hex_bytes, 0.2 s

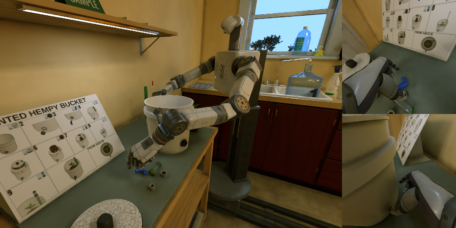R -76 386 855, 40 72 -57, -82 0 -58, 54, tips 15 0 125, 15 94 125, 6 44 74, -10 40 66, -21 39 59. L -118 397 543, -17 94 30, 86 0 50, 46, tips 15 -4 124, 15 -88 126, 6 -44 74, -10 -40 66, -21 -39 60. Base. Camera 456, 0 34 94, 100 -1 0

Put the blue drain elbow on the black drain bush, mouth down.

8008008008008008006F18008008008008008008008008008008008008008008007FD80482C8008008009518007E1800800814800800800800800800800800800800800800800
